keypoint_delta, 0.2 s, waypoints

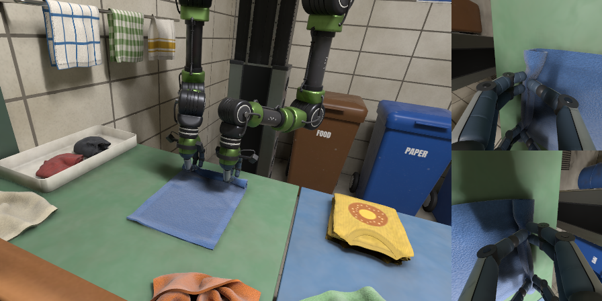R -68 434 780, 17 88 44, 32 -47 82, 0, tips 0 -7 143, 12 7 146, -12 9 146. L 59 435 731, 18 88 43, -32 47 -82, 1, tips 0 9 143, 12 -9 145, -12 -9 145. Base. Camera 1273, 4 43 90, 100 -8 0

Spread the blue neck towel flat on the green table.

R488516468516474542514467538t500505498i500494498m500493498 L488515468517471547513470536t500494498i500505498m500505498 B500500500
